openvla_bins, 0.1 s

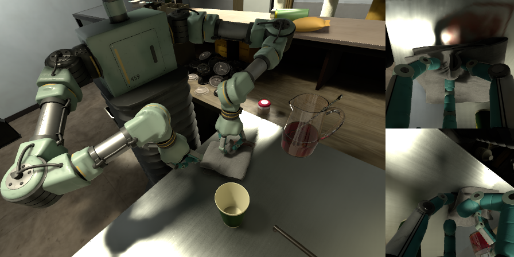R -24 118 660, 31 57 76, 63 -73 28, 10, tips 0 0 147, 17 10 109, -17 10 108. L 132 71 747, 5 77 64, 100 -1 -7, 32, tips 0 27 146, 22 -13 146, -18 -10 146. Camera 1519, -15 -72 -68

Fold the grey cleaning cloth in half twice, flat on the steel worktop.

128 128 128 128 128 128 18 128 128 128 128 128 128 128 128 128 129 126 125 128 128 128 110 128 129 127 129 127 128 128 128 128
